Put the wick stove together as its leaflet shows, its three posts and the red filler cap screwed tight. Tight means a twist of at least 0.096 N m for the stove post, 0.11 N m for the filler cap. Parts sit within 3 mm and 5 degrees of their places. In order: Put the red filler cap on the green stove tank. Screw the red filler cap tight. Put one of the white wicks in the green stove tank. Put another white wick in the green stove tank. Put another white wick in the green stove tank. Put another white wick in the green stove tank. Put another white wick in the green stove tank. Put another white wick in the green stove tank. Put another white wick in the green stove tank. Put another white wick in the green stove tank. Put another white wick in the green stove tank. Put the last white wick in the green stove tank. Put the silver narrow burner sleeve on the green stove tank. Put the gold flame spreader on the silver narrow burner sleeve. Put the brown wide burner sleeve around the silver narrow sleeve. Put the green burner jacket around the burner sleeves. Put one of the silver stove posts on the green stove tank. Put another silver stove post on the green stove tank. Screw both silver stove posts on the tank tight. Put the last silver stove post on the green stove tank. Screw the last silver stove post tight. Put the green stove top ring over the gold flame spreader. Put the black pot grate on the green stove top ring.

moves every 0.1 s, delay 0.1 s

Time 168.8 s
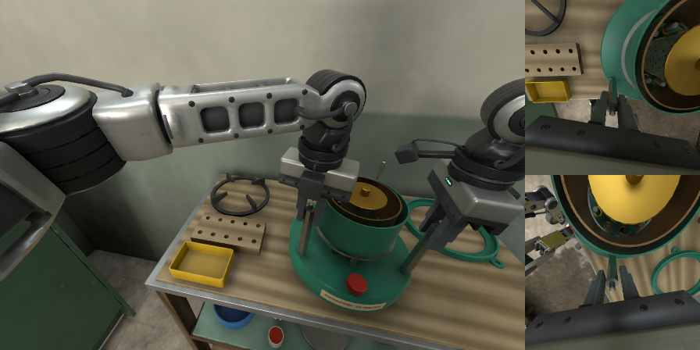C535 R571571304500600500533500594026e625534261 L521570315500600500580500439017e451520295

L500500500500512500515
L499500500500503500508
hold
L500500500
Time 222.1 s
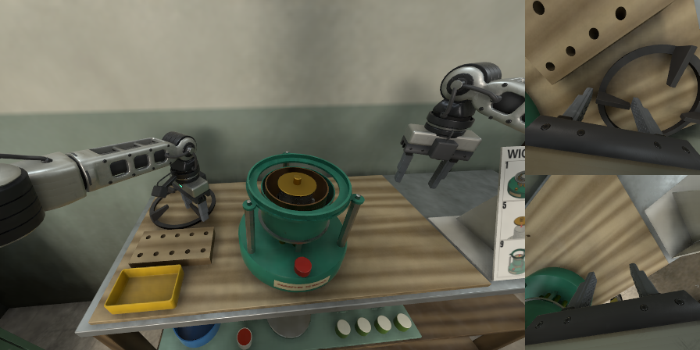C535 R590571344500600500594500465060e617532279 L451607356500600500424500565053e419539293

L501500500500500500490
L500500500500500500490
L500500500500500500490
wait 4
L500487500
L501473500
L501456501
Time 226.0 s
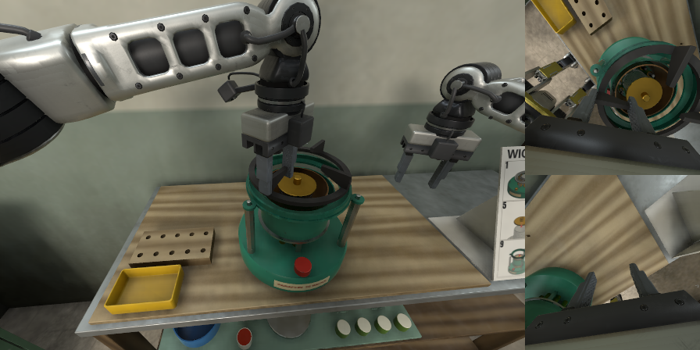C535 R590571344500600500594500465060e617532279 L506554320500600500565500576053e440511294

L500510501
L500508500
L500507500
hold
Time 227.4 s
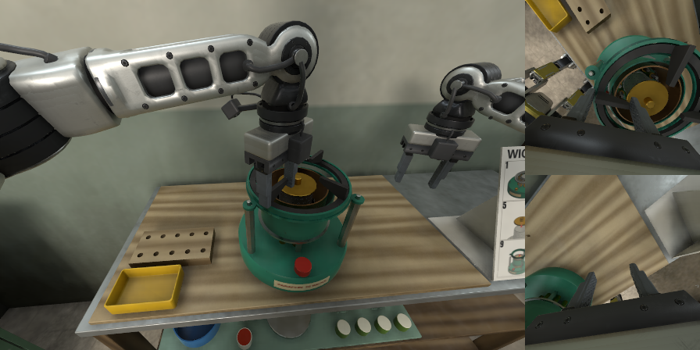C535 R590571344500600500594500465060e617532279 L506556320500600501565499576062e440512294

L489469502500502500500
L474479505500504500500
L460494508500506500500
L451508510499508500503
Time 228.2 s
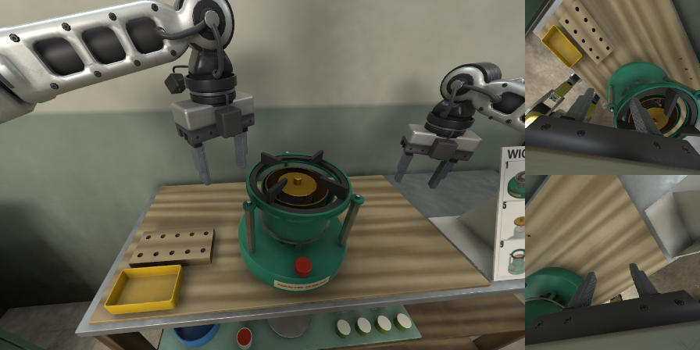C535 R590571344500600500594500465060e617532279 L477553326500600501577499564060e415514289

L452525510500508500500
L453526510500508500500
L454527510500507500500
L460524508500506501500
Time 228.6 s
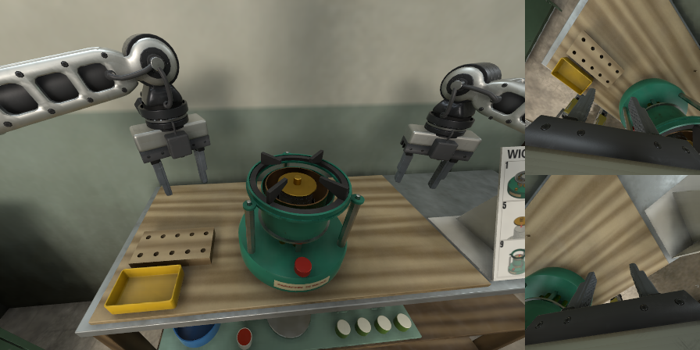C535 R590571344500600500594500465060e617532279 L457564331501600500584499554060e401522283

L470518506500505501500
L482510504
L493505502500501500500
hold
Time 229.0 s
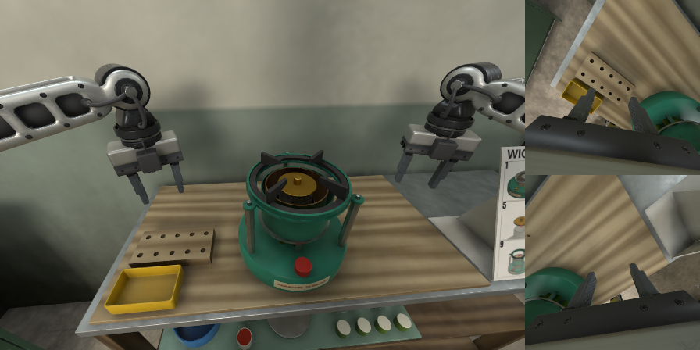C535 R590571344500600500594500465060e617532279 L445571333500600500587499549060e397525280

hold
L500499500
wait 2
L500499500
hold
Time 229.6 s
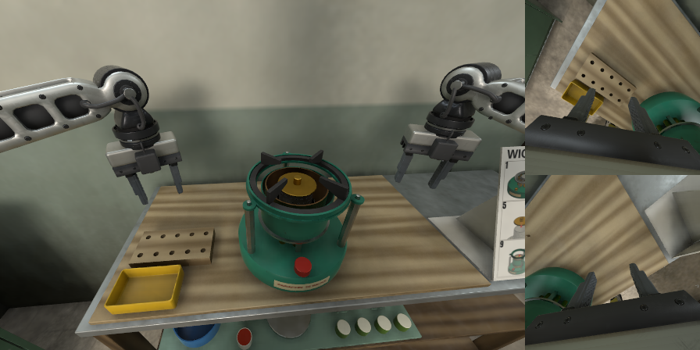C535 R590571344500600500594500465060e617532279 L445571333501600500587499549060e397525280

hold
hold
hold
hold
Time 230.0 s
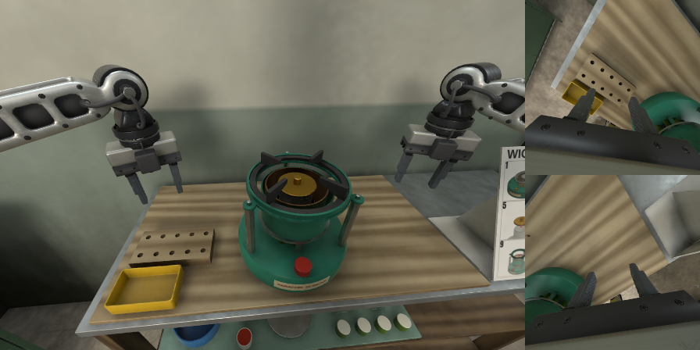C535 R590571344500600500594500465060e617532279 L445570333501600500587499549060e397525280

hold
hold
hold
hold
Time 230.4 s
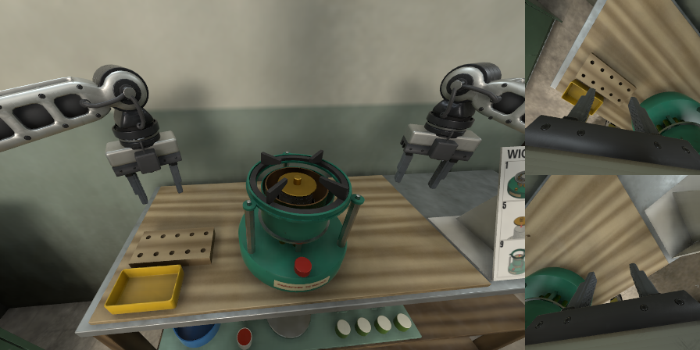C535 R590571344500600500594500465060e617532279 L445570333501600500587499549060e397525280

done
